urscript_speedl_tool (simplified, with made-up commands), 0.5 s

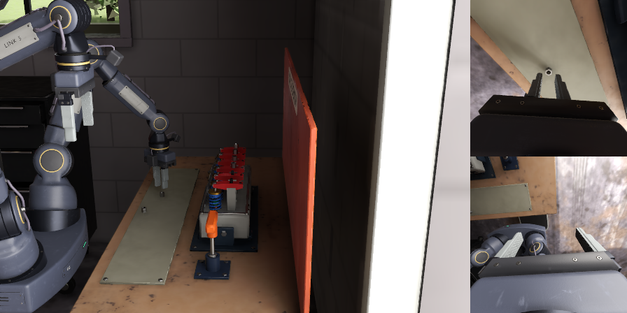R -322 301 1105, 0 100 0, -4 0 -100, 110. L -259 690 1785, 0 100 0, 77 0 -64, 26. Base. Camera 738, 0 32 95, 100 1 0

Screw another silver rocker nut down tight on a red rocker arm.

right: speedl(in_tool([0.001, 0.000, 0.000, 0.00, 0.00, 0.00]), a=5)
right: rq_move(0)
left: speedl(in_tool([0.000, -0.002, 0.005, 0.00, 0.00, -0.08]), a=5)
left: rq_move(196)
set_base([0.000, 0.000, 0.000])
